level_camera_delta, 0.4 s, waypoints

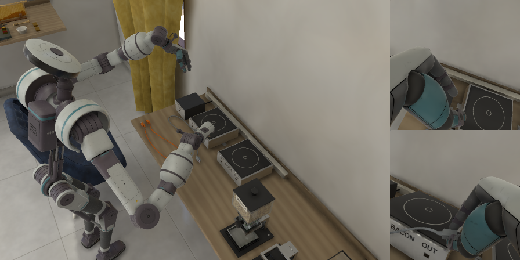R 78 1424 1424, 14 87 48, 68 -43 59, 1, tips 21 41 153, 25 69 155, 9 56 79. L -45 1172 1717, 36 76 -54, -46 -35 -81, 16, tips 21 -33 153, 23 -83 155, 8 -55 93. Base. Camera 1561, 0 70 72, 100 0 0

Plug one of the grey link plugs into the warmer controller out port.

R508440576519482481499t504524492i503476490m500500500 L549560448477488490500t500500500i500500500m500500501
